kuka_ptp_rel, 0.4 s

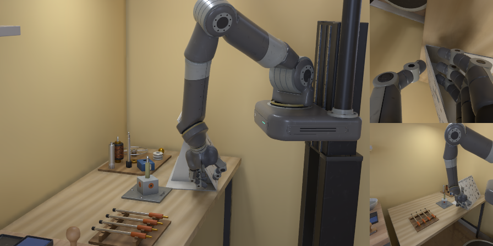R joints -36 56 -28 135 -18 23 28, 308 -115 59, -29 -54 -79, 96 -21 -21, 19, tips 0 -22 175, 30 20 178, 0 20 178, -30 19 178. Torso joints 787. Base. Camera 544 1617 656, -8 -97 -22, -100 8 2

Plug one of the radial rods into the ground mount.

PTP_REL {A1 -3.35, A2 -3.56, A3 0.82, A4 -0.75, A5 -0.21, A6 6.22, A7 -0.48}
GRIP(19.2)
SET_ring({ring_x 0.0, ring_y 1.0, ring_z -0.2})
